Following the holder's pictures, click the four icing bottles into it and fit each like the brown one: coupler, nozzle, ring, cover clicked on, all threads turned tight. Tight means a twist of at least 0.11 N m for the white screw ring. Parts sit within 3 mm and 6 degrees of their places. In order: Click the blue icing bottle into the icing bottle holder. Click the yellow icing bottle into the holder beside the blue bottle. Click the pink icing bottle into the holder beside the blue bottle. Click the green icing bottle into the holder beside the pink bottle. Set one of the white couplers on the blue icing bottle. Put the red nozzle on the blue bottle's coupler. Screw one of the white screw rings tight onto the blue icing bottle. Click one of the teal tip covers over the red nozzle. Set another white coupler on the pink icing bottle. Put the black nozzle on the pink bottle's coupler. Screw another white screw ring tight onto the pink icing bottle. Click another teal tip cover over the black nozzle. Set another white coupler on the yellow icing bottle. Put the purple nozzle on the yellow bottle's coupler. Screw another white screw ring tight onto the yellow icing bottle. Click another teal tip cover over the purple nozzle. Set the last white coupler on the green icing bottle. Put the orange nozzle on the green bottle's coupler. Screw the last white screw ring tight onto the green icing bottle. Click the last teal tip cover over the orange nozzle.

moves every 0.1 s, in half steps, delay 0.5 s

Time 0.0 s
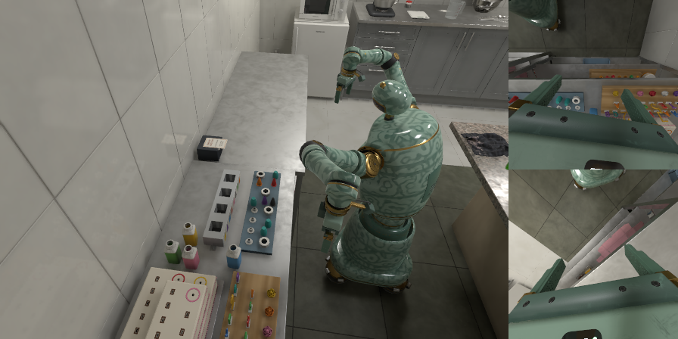C545 R617706591500600500434499425110e678671624 L559700376500600501464501407110e552673442

hold
R503494499 L503496499
R503482497e507482494 L503484497e506480500
R503466497502500501500e509462487 L503470497502500501500e511460500
R506452496e513450483 L506456496e513448501
R503444497e512446481 L505448498e515444501
R500446500e512446481 L500446500499500502500e516444502
R500452500e511450483 L500450500e515450501
R502456501e510456485 L500454500e511456500
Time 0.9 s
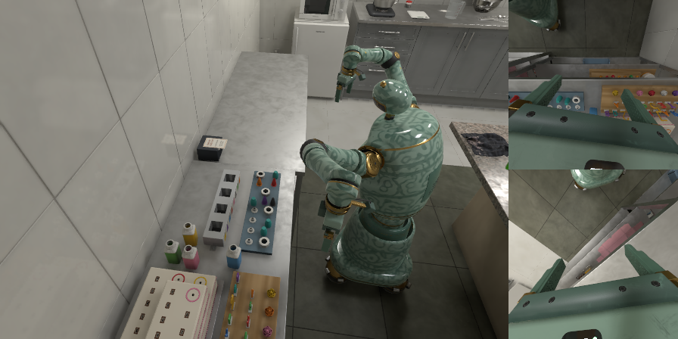C545 R618703591500600500434499425110e679669623 L559697376500600501464501407110e553672442

R502462501e509460488 L500462500e508460501
R500462500e507458488 L500462500e508460501
R500462500e507458488 L500460500e508460501
R500460500e507458488 L500458500e508458501
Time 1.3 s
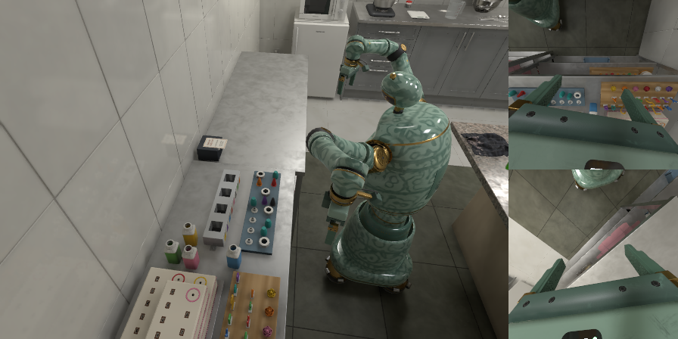C545 R618690590500600500434500424110e681655618 L559685375499600501464501407110e557657442

R499462502e507458488 L499460502e507458503
R497470503e506462490 L499468502499500497500e502464505
R497484503e502472494 L499480504e498476506
hold
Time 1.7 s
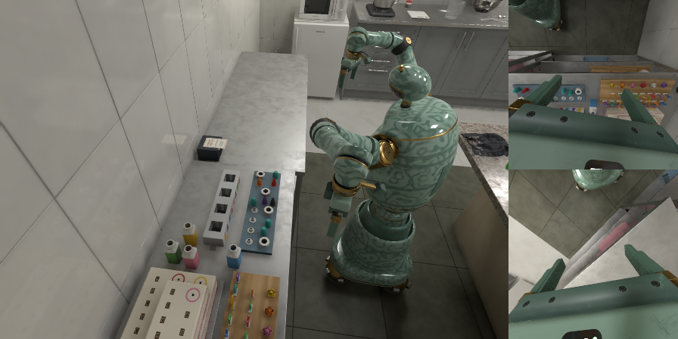C545 R618682590500600500434500424110e683645615 L559677375499600501464501407110e559648442

hold
L500498500
hold
L501498498
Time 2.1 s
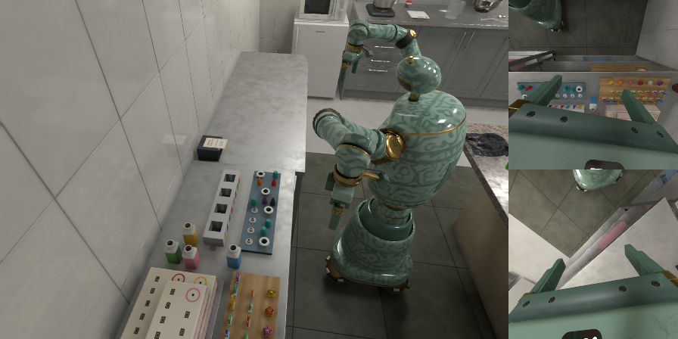C545 R618675590500600500434500425110e684637613 L559670376500600500464501407110e560641443

B500501500
B500507500
B500515501
B500523502
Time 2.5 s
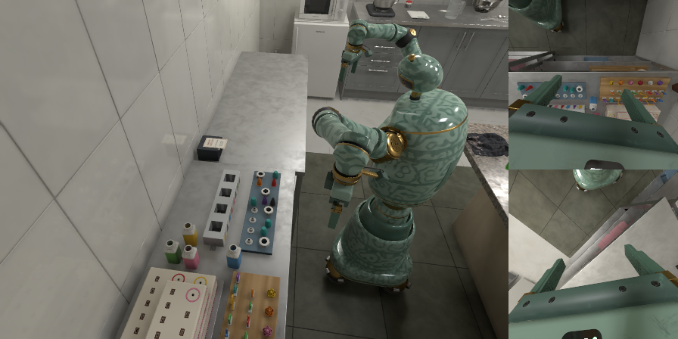C545 R617676591500600500434500424110e684637613 L559670376500600500464501407110e559641443

R498498495 B500530503
B500537503
B500542502
B500547503
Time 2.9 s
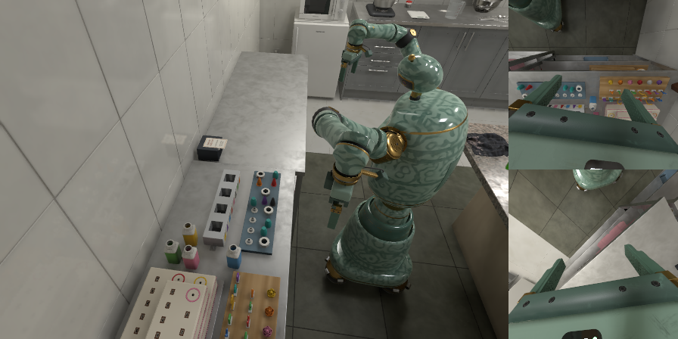C545 R616676589499600500434499424110e682637611 L557669374500600500464500407110e557641441

B500550503
B500552504
B500553504
R500500500498500499500 B500552504
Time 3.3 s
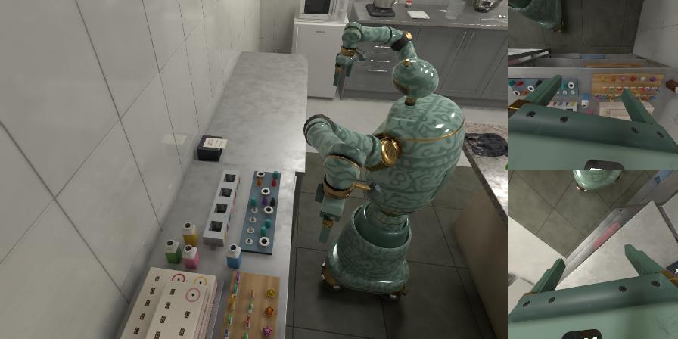C545 R606676578499600500435500424110e674637603 L549670363500600500465500406110e551641432

B500550503
R502500501500500500500 B500547503
B500542503
B501536503
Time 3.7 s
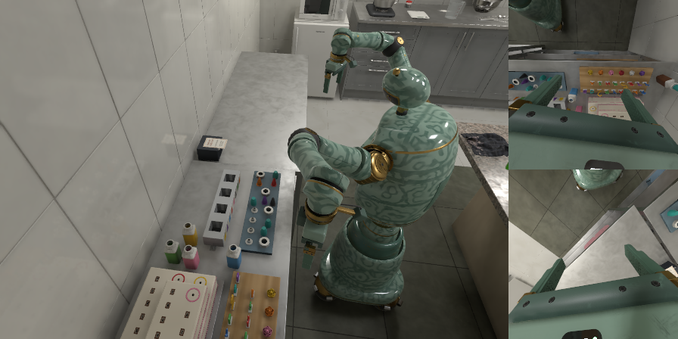C545 R589676559499600500436500423110e655637582 L534670342500600500466501406110e534641410

B501530502
B500522501
B500514501
B500506501
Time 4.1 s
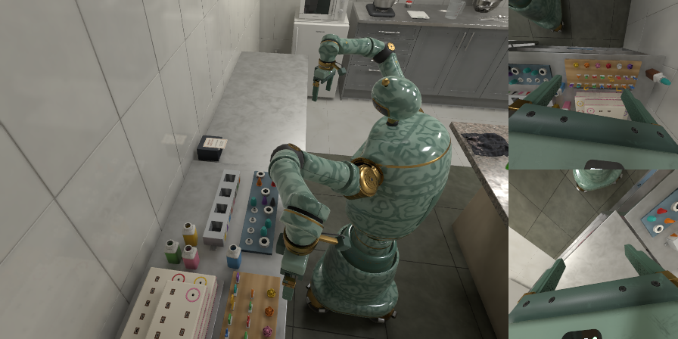C545 R575676542500600500437500423110e641637567 L522670325500600501467501406110e522641393

hold
hold
E493503
E470514
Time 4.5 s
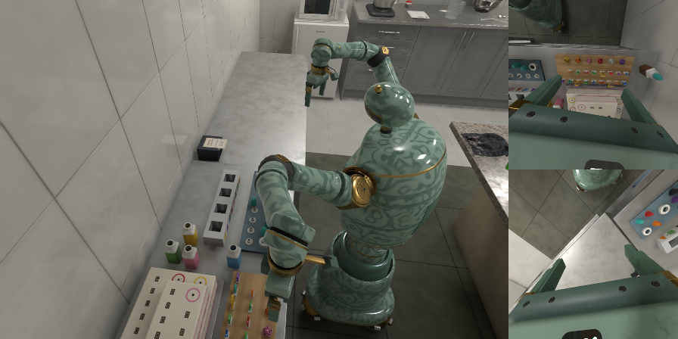C545 R568676534500600500437500422110e633637559 L516670317500600501468501405110e515641385

E439528
E412541
E404544
E419538
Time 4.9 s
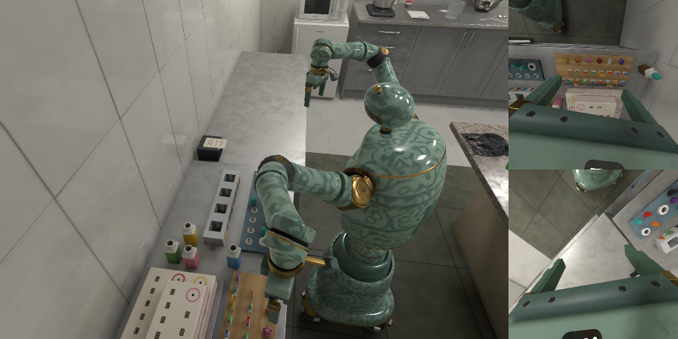C545 R568676534500600500437499422110e633637559 L517670317500600500468501405110e515641385

hold
hold
hold
hold
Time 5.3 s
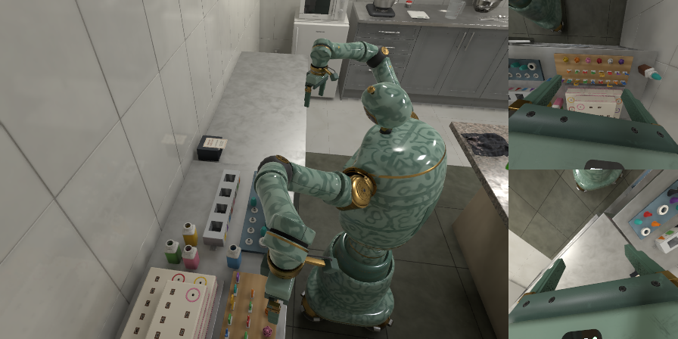C545 R568676534500600500437500422110e633637559 L517670317500600500468501405110e515641385

hold
hold
hold
hold
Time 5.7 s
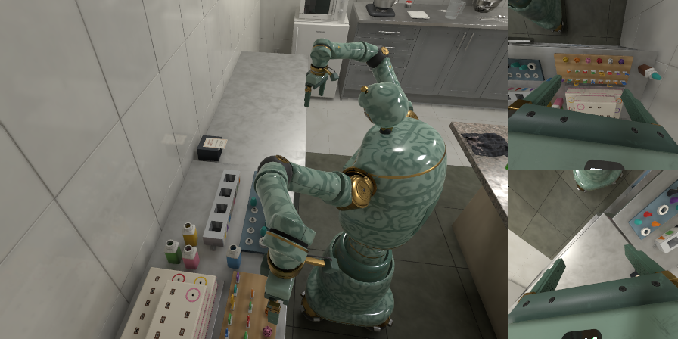C545 R568676534500600500437500422110e633637559 L516670317500600501468501405110e515641385

L504498500500502498500
L512496499498504494500
L522494500495506490500
L532492499493508485500
L540488499492512481500
L550484500492516475500
L560476503489518469500
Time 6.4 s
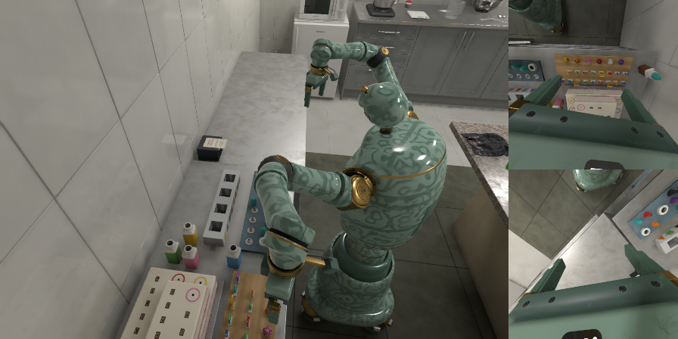C545 R568676534500600500437500422110e633637559 L517670317502600500466501406110e515641385

L567470505489522463500e494498529
L575462506491524459500
L581452509494526452500
L585440513496528446500
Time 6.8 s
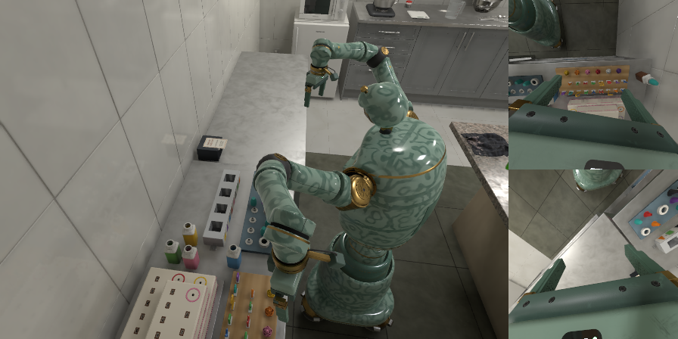C545 R568676534500600500437500422110e633637559 L524668317513599495460500408110e514641387

L586430517499530440500e491506541
L586418523503530434500e494504545
L583406529508530429500
L577396536514528425500
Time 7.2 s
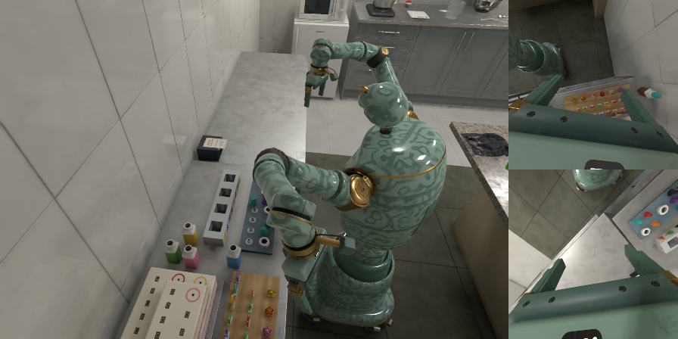C545 R568676534500600500437500422110e633637559 L541659318542589482444510418110e513641394

L568388541518526420500
L556382544525526416500
L542376549531522411500
L524376550537518409500
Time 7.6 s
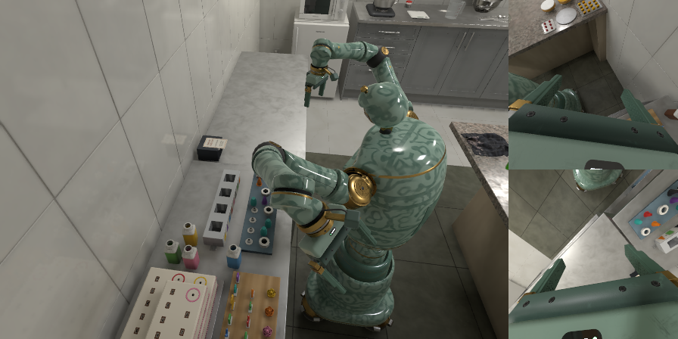C545 R568676534500600500437500422110e633638559 L559642323572562470438540433110e511642403

L506382550542514404500
L490392547546510402500
L476404546546504402500
L472420544539500409500e502536554
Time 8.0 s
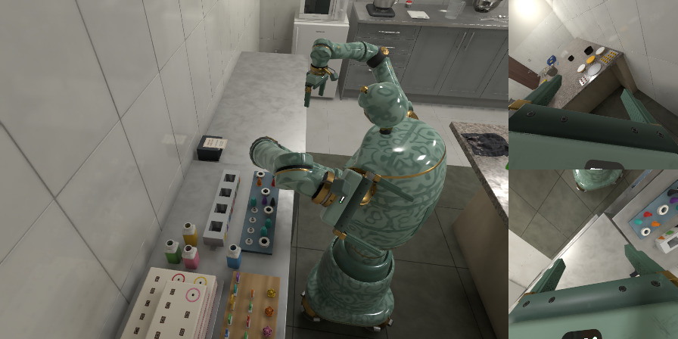C545 R568676534500600500437500422110e633637559 L572617333590518461464581454110e509647414

L475442540527502417500e504538554
L476470526520512432500e502542544
L454490500514530453500e496542524
L416490475504550476500
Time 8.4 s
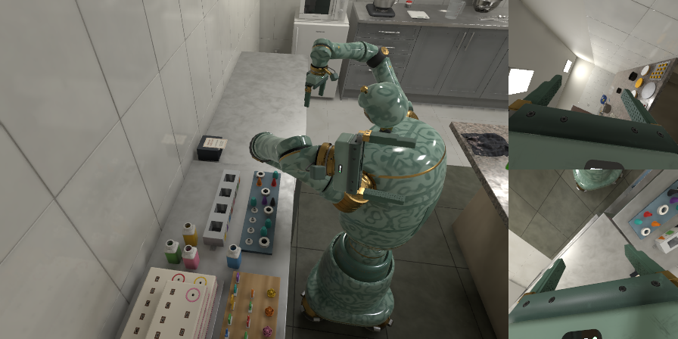C545 R568676534500600500437500422110e633637559 L570594343582470451527595487110e509653426

L383484464499564490500e484530481
L367488465502570496500e482532475
L363500471508572499500e479536470
L364514477516566499500e481532465
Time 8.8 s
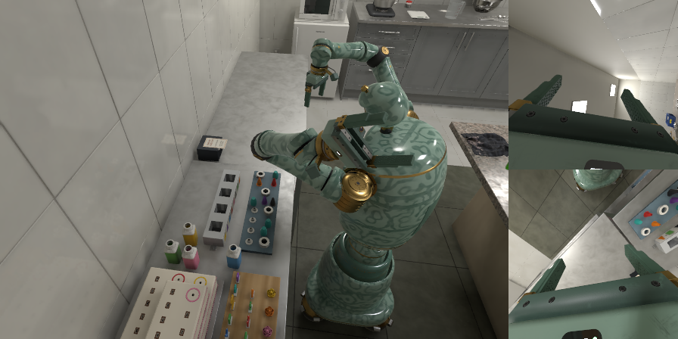C545 R568676534500600500437500422110e633637559 L563586348553443437570571495110e510661435

L369540471531552487500e486524471
L387584449553528462500e492508481
L416626435571508434500e499488492
L449654440580496421500e504476500
